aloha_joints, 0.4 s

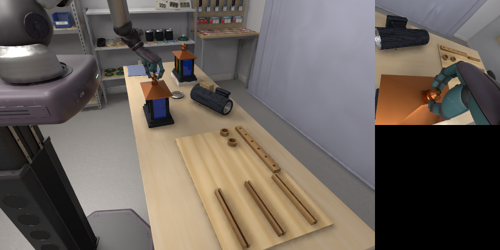R joints -62 55 20 92 114 -62 -39, 286 449 222, 0 0 -100, 95 -32 0, 27, tips 13 26 124, 24 67 125, 7 68 125, -10 43 56, -22 42 51. Torso joints 843. Base. Camera 367 -487 578, 7 82 -56, 100 -8 1
[-1.081, 0.968, 0.353, 1.600, 1.986, -1.077, -0.683, 0.28, 0.013, 0.026, 0.124, 0.024, 0.067, 0.125, 0.007, 0.068, 0.125, -0.010, 0.043, 0.056, -0.022, 0.042, 0.051, 0.843, 0.000, 0.000, 0.000]

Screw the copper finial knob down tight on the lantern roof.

[-1.039, 0.863, 0.301, 1.831, 1.571, -0.730, -0.821, 0.35, 0.014, 0.022, 0.124, 0.023, 0.071, 0.125, 0.007, 0.071, 0.125, -0.010, 0.041, 0.064, -0.021, 0.040, 0.056, 0.842, 0.000, 0.000, 0.000]
